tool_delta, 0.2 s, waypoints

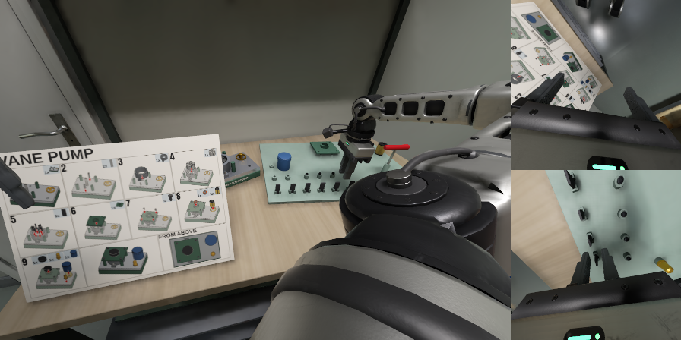R 291 353 471, 0 100 0, -1 0 100, 22. L -309 149 104, 0 100 0, -62 0 -79, 110. Base. Head -52 36. Camera 437, 0 59 81, 100 0 0

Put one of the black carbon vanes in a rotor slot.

R469494503500499496500 L500500500 B500500500 E500500
